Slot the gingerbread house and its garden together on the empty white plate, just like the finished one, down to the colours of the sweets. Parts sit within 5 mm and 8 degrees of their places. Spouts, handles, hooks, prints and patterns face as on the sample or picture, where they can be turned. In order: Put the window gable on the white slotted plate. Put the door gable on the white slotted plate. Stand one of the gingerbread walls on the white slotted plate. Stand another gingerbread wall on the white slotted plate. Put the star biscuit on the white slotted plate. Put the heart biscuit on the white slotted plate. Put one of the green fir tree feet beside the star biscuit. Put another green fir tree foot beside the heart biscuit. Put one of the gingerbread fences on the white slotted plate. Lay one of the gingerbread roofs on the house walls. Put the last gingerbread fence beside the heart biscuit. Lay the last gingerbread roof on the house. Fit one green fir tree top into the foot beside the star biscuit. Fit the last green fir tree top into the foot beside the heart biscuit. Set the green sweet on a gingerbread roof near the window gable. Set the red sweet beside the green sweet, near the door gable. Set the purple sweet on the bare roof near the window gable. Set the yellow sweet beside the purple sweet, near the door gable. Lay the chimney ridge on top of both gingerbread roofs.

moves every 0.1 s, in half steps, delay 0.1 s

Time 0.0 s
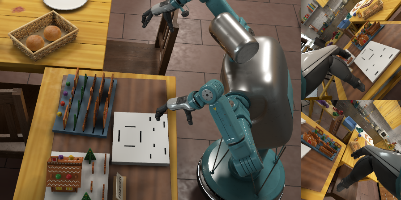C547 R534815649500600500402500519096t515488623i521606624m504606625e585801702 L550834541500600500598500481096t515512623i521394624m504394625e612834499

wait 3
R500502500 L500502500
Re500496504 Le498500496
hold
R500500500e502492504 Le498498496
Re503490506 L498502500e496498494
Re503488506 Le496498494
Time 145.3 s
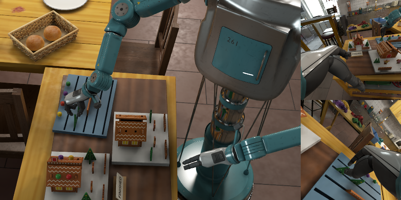C547 R453878579500600500400500508005t515532624i516561625m506544575e500789635 L573841502480587546592500539096t515512623i521394624m504394625e672787512

R502516500
R502506500
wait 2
Rt500502500i500499500
Rt500505500i500496500
hold
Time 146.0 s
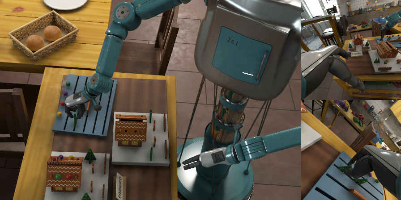C547 R454881579500600500400500508004t516533624i516561625m506544575e502791633 L573841502480587546592500539096t515512623i521394624m504394625e672787512

Rt499504500i500496500
Rt499504500i500496500
Rt500504500i501496500
Rt500502499i500498499
Rt501505498i501494498m500500498
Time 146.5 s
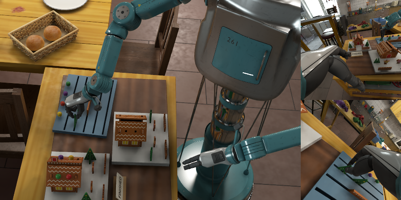C547 R454881579500600500400500508000t515538625i516556626m506544575e502791633 L573841502480587546592500539096t515512623i521394624m504394625e672787512

Rt501509496i501491496m500500497
Rm500500497
Rt501510497i502491497m500500497
Rm500500497
R500498500m500500497
R500484500m500500497
R502464500
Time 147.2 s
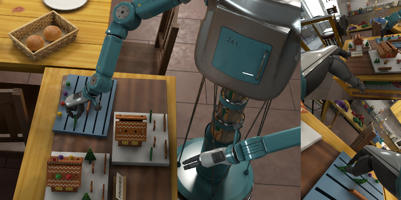C547 R454881579500600500400500508000t516539624i517556625m506544569e502791633 L573841502480587546592500539096t515512623i521394624m504394625e672787512

R512446495500498500500i501490496m500500497
R527434490500492500500
R545430484500482500500m500500497
R558432479500470500500e483458534
R562440475500460500500
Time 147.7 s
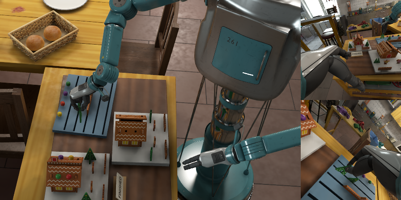C547 R463863576500600500400500495000t515539624i516555625m506544564e497781642 L573841502480587546592500539096t515512623i521394624m504394625e672787512

R562448473500454500500m500501498
R564456470500452500500
R566462468500452500500
R566468468500452500500
R567472466500452500500
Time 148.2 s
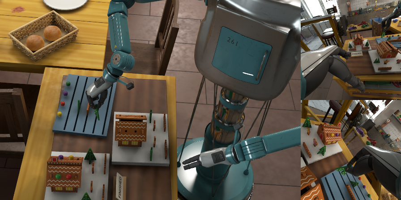C547 R478852569499600499410499457000t515539624i516555625m506545562e495776647 L573841502480587546592500539096t515512623i521394624m504394625e672787512

R567476464500452500500
R569482462500452500500
R571488462498452500500
R571492460498452500500e498500480
R571498460500452500500
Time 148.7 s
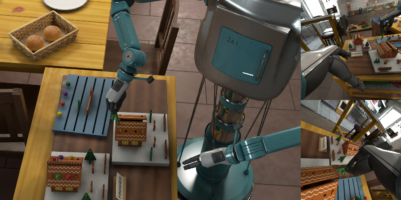C547 R499847558498600498441498419000t515539624i516555625m506545562e495775645 L573841502480587546592500539096t515512623i521394624m504394625e672787512

R571504462500452500500
R569510464500452500500
R571514464500452500500
R573522464500454500500
R575528463500456500500
